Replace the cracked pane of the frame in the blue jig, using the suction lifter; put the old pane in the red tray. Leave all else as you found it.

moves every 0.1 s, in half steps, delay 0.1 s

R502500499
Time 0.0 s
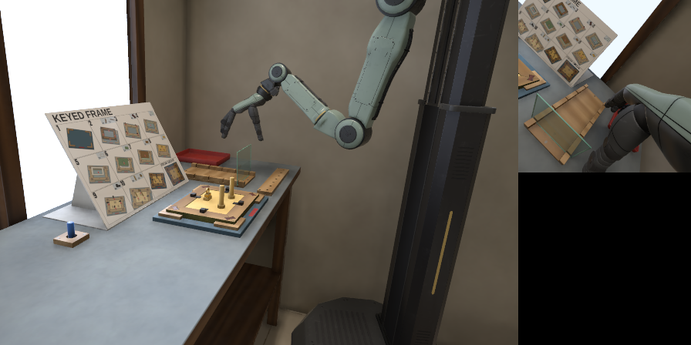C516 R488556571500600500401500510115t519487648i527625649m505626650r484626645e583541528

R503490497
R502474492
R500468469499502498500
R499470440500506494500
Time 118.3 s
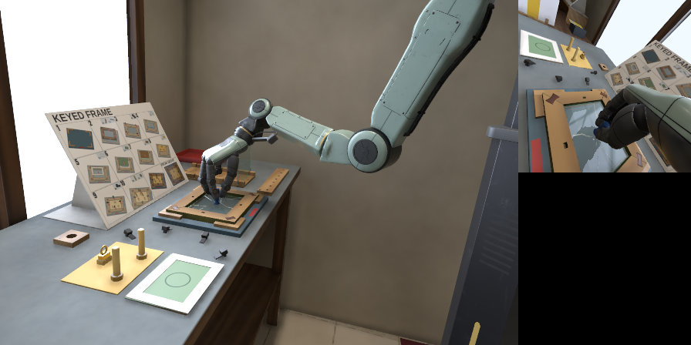C516 R474582482495600496408494461002t520545649i531565651m508567650r486552568e571537445

R502500499
R502496499
R502488499t501513496
R502482499
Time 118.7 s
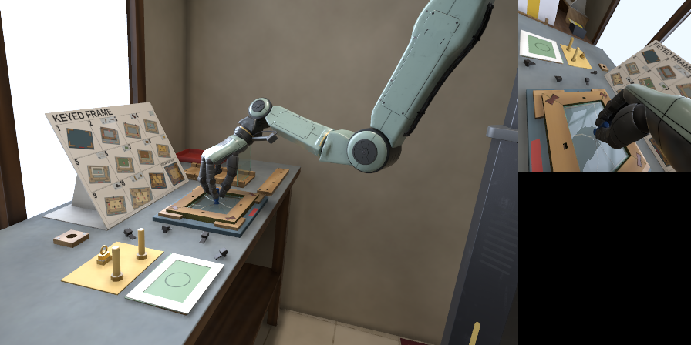C516 R474581481495600496408494461002t520545649i531565651m508567650r486552568e571537445

R504478499
R504470501
R504448501
R503424505
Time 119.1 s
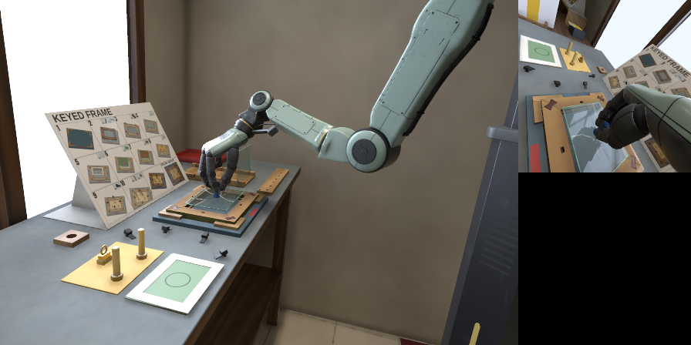C516 R474573481495600496408494461002t520545649i531565651m508567650r486552568e570537446

R505408514500504500500
R505404526498512499500
R504420547498524499500
R503444565498534499500
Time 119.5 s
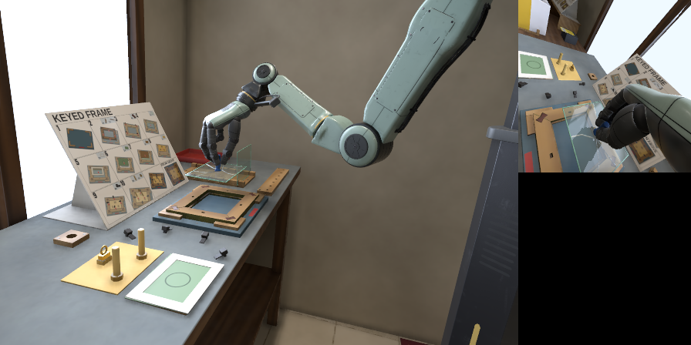C516 R474556485495600497406494467002t520545649i531565651m508567650r486552567e567535450

R503470573500536500500
R503488573500536500500
R504498571500538500500
R502500569502538501500
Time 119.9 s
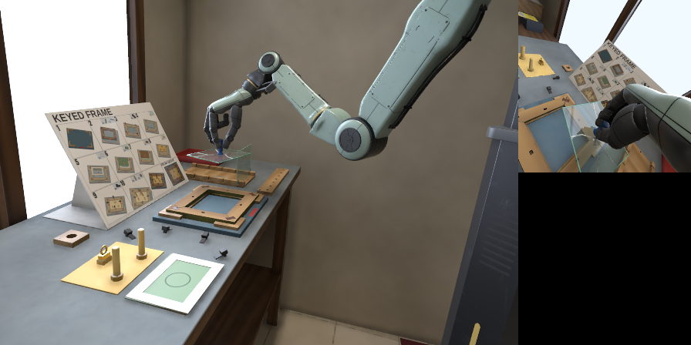C516 R474549503494600497400494498002t520545649i531565651m508567650r486552568e566532456

R501502566502538501500
R501502566502538501500
R501502566502538499500
R500500564502536499500
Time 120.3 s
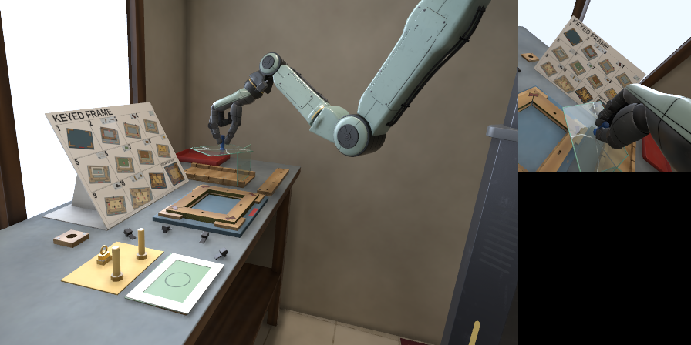C516 R474550519494600499404494526002t520545649i531565651m508567650r486552568e564531459

R498500562504536501500
R500500562504538501500
R498500562502538501500
R497500559502538499500
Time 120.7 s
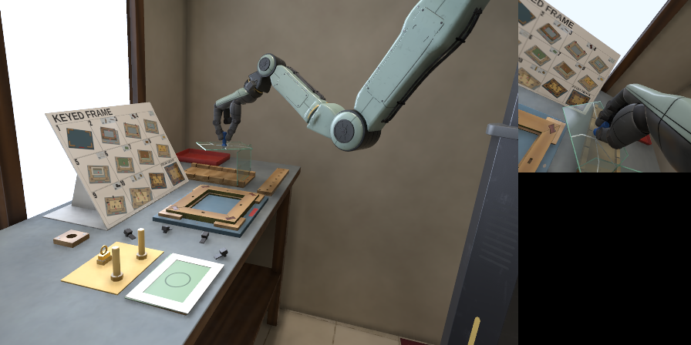C516 R474550533493600500413494549002t520545649i531565651m508567650r486552568e563529461

R497500557504538499500
R495498557504536499500
R495498557504536499500
R497498557504538499500
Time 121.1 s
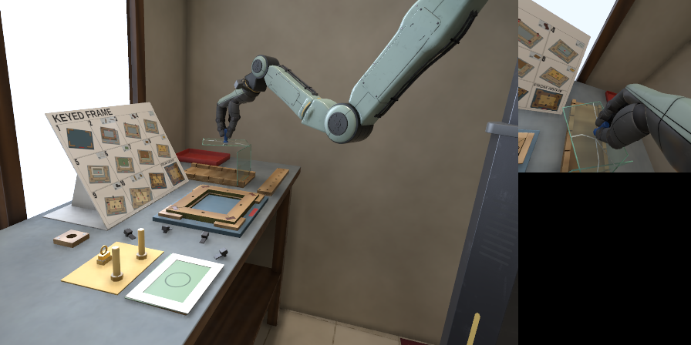C516 R474550549494600502431494572002t520545649i531565651m508567650r486552567e558525465

R499498560504538501500
R502498563502536501500
R505500551502528501500
R505500536502518501500
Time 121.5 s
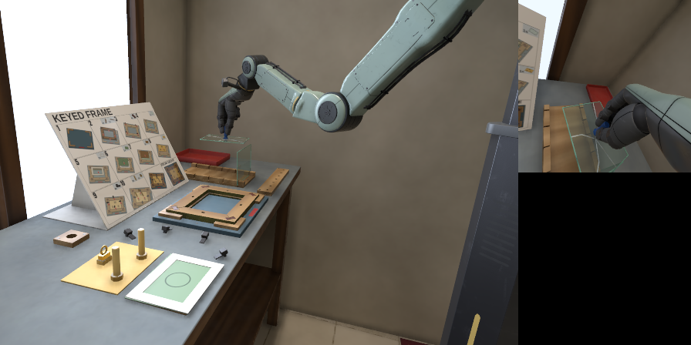C516 R473549562495600504453494588002t520545649i531565651m508567650r486552568e553519470

R505502520502512499500
R504500509
R502500501502502501500
hold
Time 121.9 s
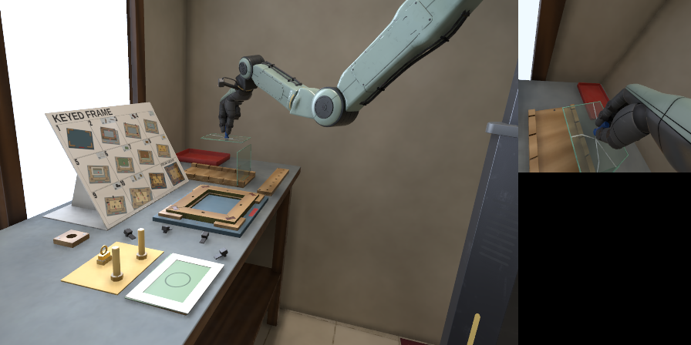C516 R473550567495600505460493591002t520545649i531565651m508567650r486552568e550516473

hold
hold
R503498497
hold
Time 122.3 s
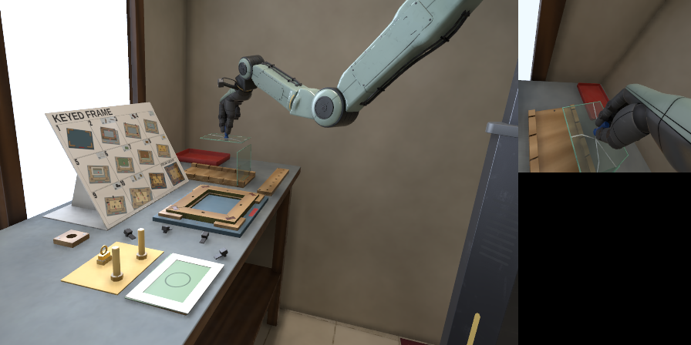C516 R473550566495600506460493591002t520545649i531565651m508567650r486552568e550517473

hold
hold
R503498497
R503496495
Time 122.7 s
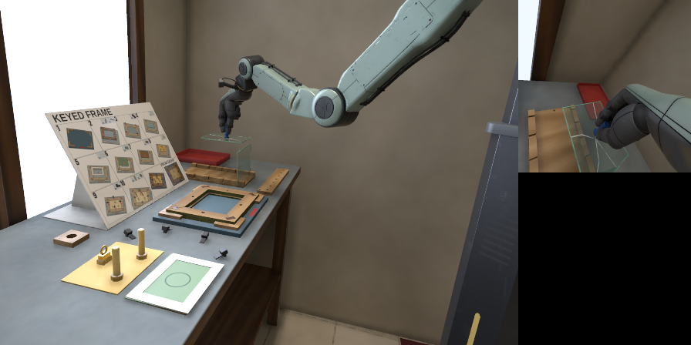C516 R473550566495600505460493591002t520545649i531565651m508567650r486552568e550517473

hold
hold
hold
hold
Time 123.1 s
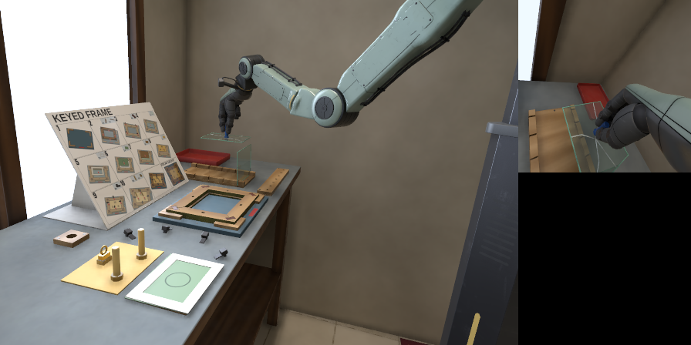C516 R473550566495600506460493591002t520545649i531565651m508567650r486552568e550517472

hold
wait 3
Rt503513496m500495498
B505500500
B515500500
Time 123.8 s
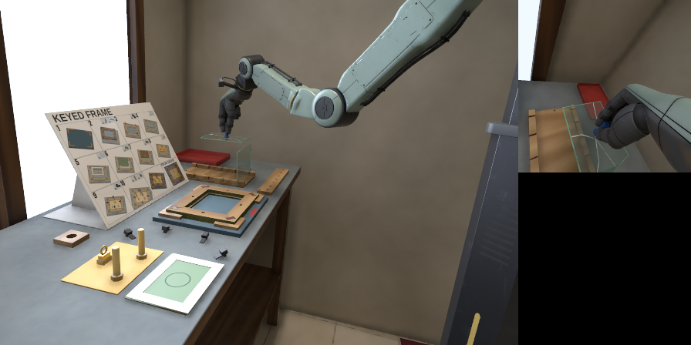C516 R473550566495600506460493591002t520545649i531565651m509567650r486552568e550517473

B526500501
B536500501
B544500500
B551500500
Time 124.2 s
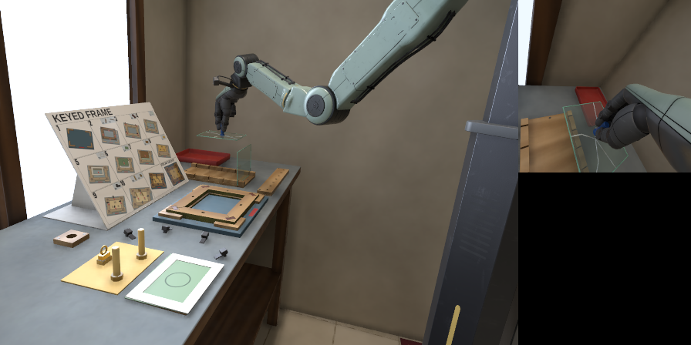C516 R467549573496600506459492591002t520545649i531565651m509567650r486552568e546516482

B555500500
B556500500
B556500500
B553500499
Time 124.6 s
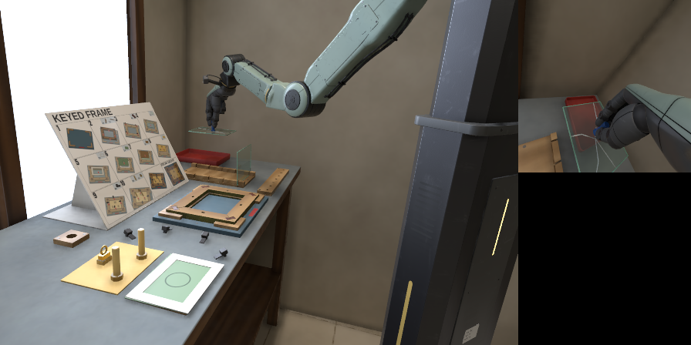C516 R457549595496600506459493591002t520545649i531565651m509567650r486552568e536515506

B547500500
B539500500
B530500500
B520500501
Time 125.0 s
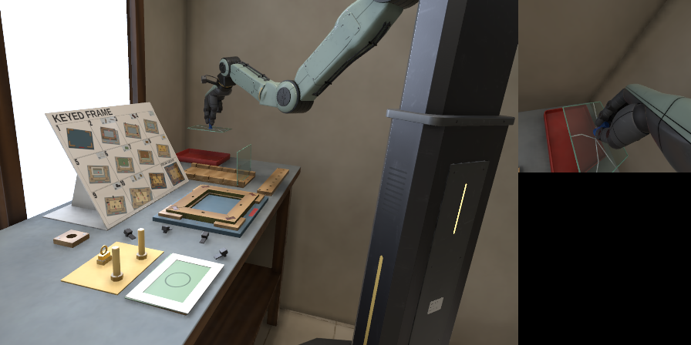C516 R451549618494600505460493591002t520545649i531565651m509567650r486552568e523514527

hold
hold
hold
hold
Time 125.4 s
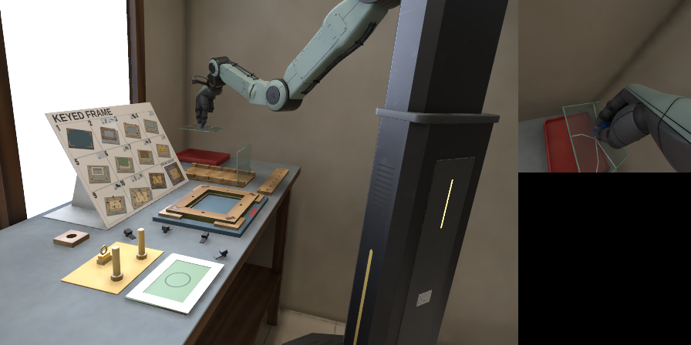C516 R445550619496600505459493591002t520545649i531565651m509567650r486552568e521514528

hold
hold
hold
hold
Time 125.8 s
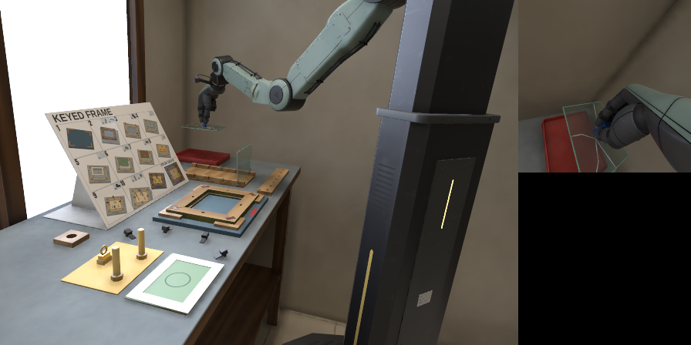C516 R445550619496600506459493591002t520545649i531565651m509567650r486552568e522514528

hold
hold
hold
hold
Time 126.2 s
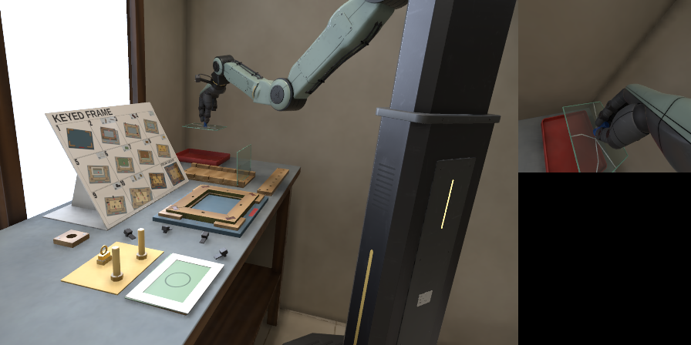C516 R446549619495600506460493591002t520545649i531565651m509567650r486552568e522514528

hold
hold
hold
hold
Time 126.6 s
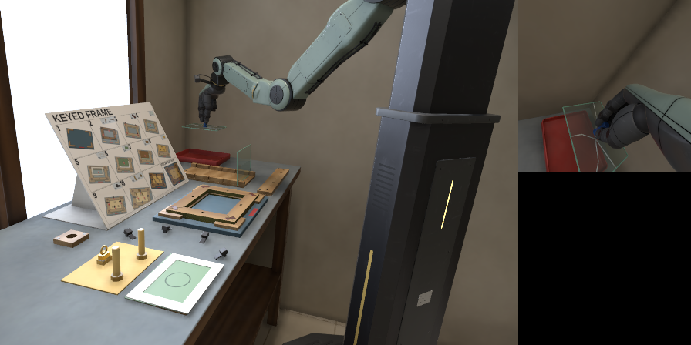C516 R446549619495600506460493591002t520545649i531565651m509567650r486552568e522514528

hold
R500518500
R501542498
R501570496
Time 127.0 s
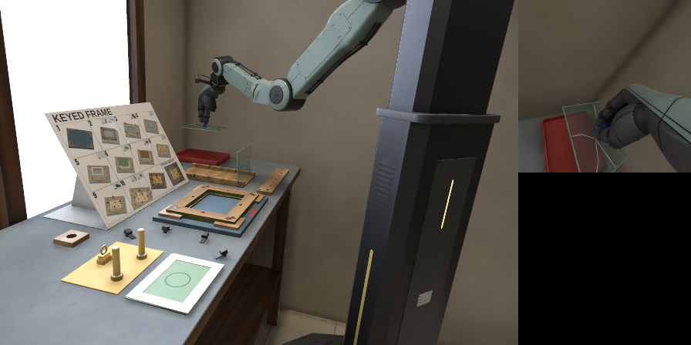C516 R446551619495600506460493591002t520545649i531565651m509567650r486552568e522514528

R499592498
R499606498
R501606496t501512496
R501586496
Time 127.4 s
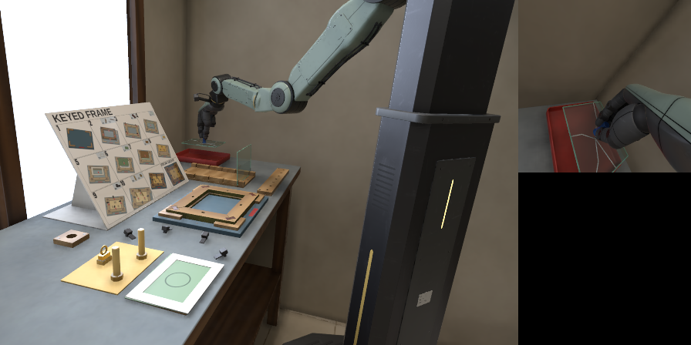C516 R446573619496600505459494591002t520545649i531565651m509567650r486552568e523516526

R501562498
R500536500
R502520499
R500508500
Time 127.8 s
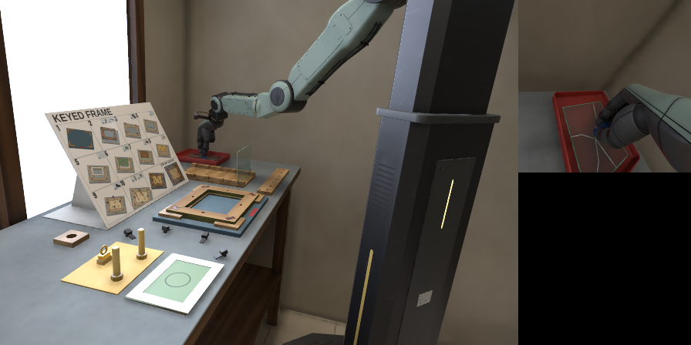C516 R446585618496600505459493591002t520545649i531565651m509567650r486552568e522515527

R500506500
hold
hold
R504506493515500506500
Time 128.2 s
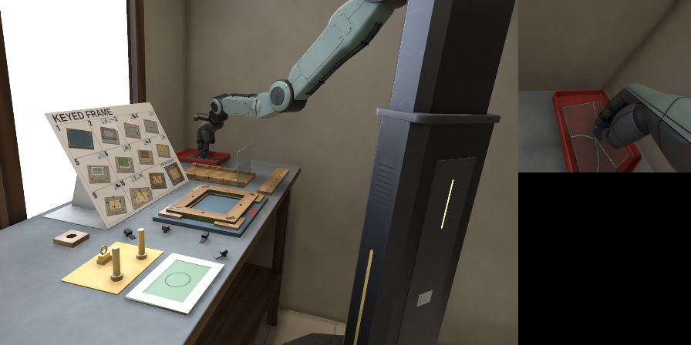C516 R446585618495600506460493591002t520545649i531565651m509567650r486552568e522515527

R508506486528500512500
R509506482534500513500
R508508484534500513500
R506508487528500512500
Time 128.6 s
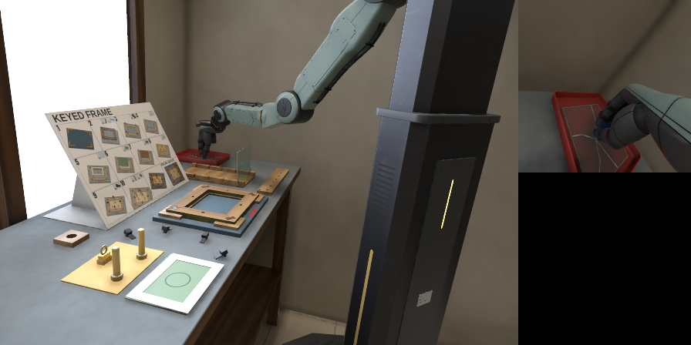C516 R447585617487596526461471588002t520545649i531565651m509567650r486552568e530526515

R503508490520500510500
R502506494511500505500
hold
R501498498
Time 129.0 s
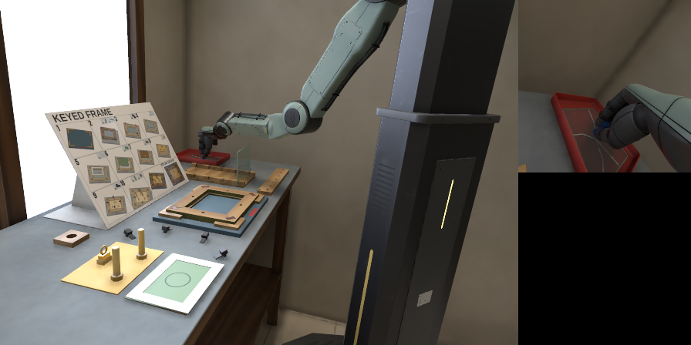C516 R447585616481591537463458583002t520545649i531565651m509567650r486552568e533529512

R500488500
R498472499
R498454499
R500436500
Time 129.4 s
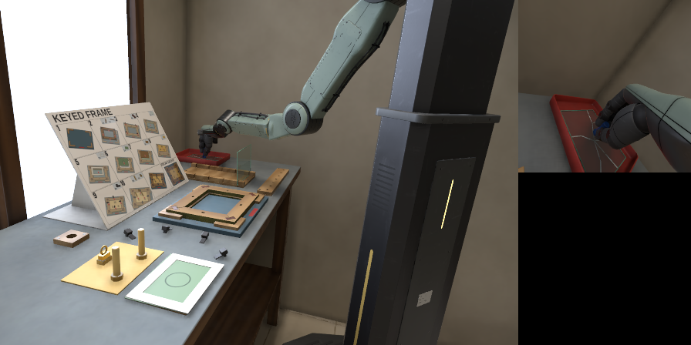C516 R447582616481591537463458583002t520545649i531565651m509567650r486552568e534530511

R499418502
R499410504493500496500
R498412508485500494500
R495426511478500490500
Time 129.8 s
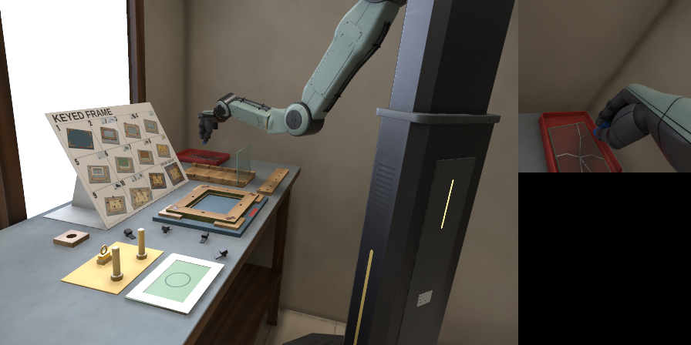C516 R447563616483592534463462584002t520545649i531565651m509567650r486552568e532528513

R494444513473500487500
R494456515471500486500
R494468513472500488500
R496478509477500492500
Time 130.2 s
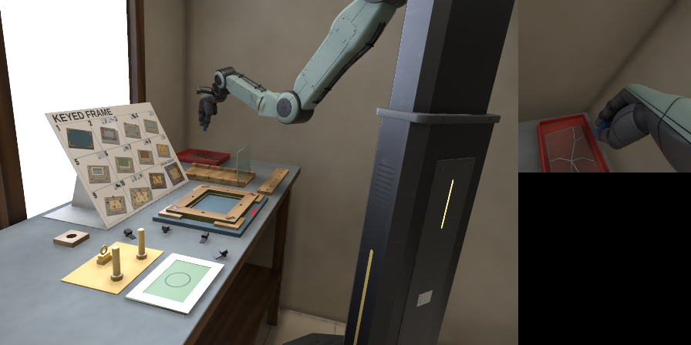C516 R446553617490598518460480590002t520545649i531565651m509567650r486552568e526521521

R497486505485500494500
R499492502493500496500
hold
hold
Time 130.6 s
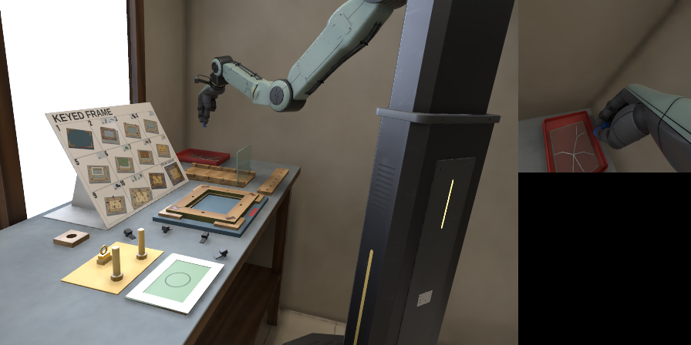C516 R446550618496600506460493591002t520545649i531565651m509567650r486552568e522515527

R499500502500500500500
hold
hold
hold
hold
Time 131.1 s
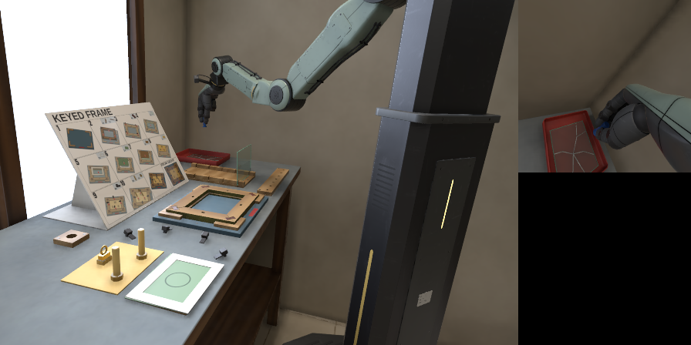C516 R446550618496600506460493591002t520545649i531565651m509567650r486552568e522514528

hold
R498500501
hold
R498498499t503512496m499494497
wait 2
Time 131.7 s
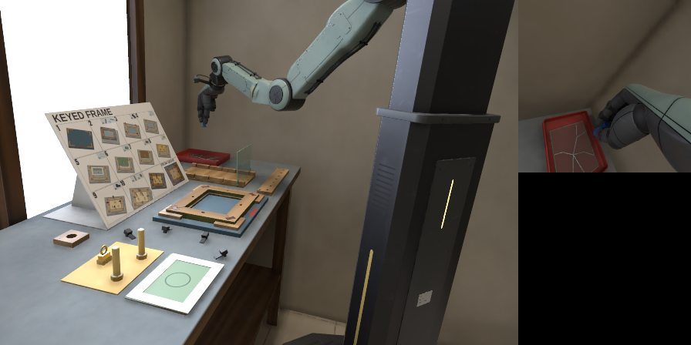C516 R445550618496600506460493591002t520545649i531565651m508567650r486552568e521514528

B497500500
B490500500
B479500500
B468500500
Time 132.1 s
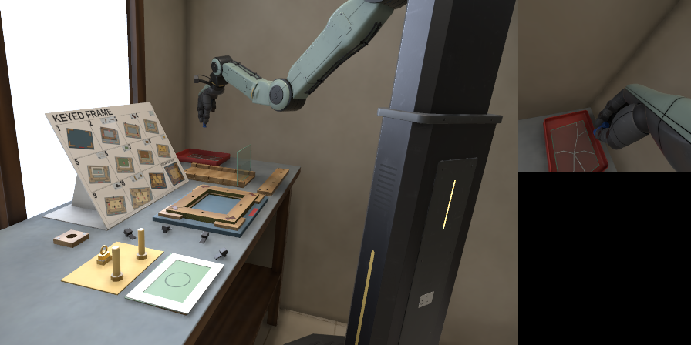C516 R447550616496600505460493591002t521545649i531565651m508566649r486552568e523514524

B458500500
B451500499
B446500500
B443500500
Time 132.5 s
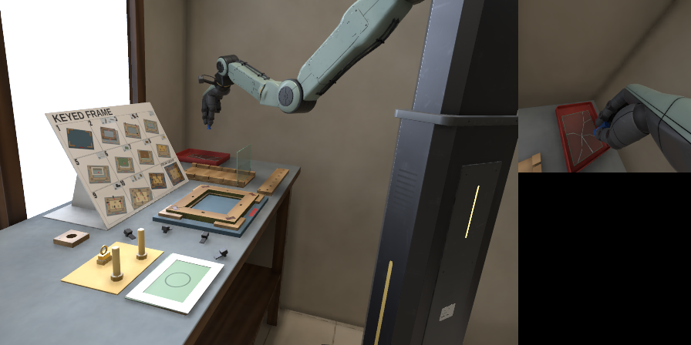C516 R454551601496600505460494591002t521545649i531565651m508566649r486552568e534516504

B443500498
B444500497
B449500499
B458500500
